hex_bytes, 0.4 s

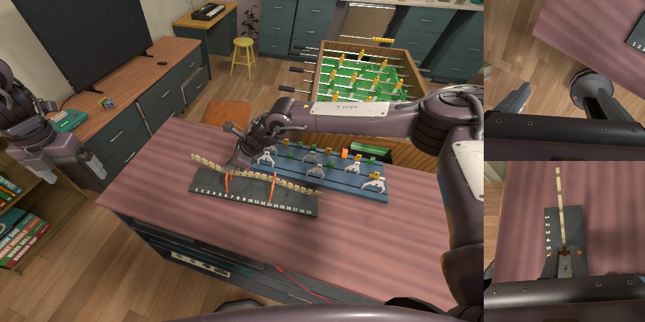R -44 538 431, -52 85 12, 22 0 98, 17. L -410 408 295, 0 100 0, 99 0 11, 110. Base. Head -7 50. Camera 674, 0 77 64, 100 0 0

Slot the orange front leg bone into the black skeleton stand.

8198017E37ED7FA80FB56800800800800800800000800800800800800
